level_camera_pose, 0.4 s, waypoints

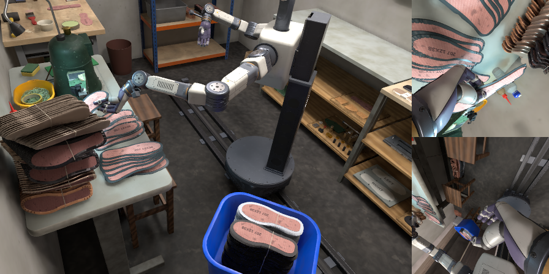R 19 792 1831, -3 -2 -100, -14 99 -1, 47, tips 15 16 125, 21 78 126, 5 78 125, -13 78 121, -28 80 109. L -411 789 1092, -99 -2 -14, 0 -99 14, 0, tips 15 -38 125, 21 -53 126, 4 -52 125, -13 -50 122, -28 -50 109. Base. Camera 1706, 4 65 76, 100 -6 0
R505698708497498400486599499047t500500500i500500500m500500500r500500500l500500500 L397697523401498486500401514000t500500500i500500500m500500500r500500500l500500500 B500500500

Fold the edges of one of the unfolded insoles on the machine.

Rt500500499r500500501 Lt500489496i499508497m500502499r500502499
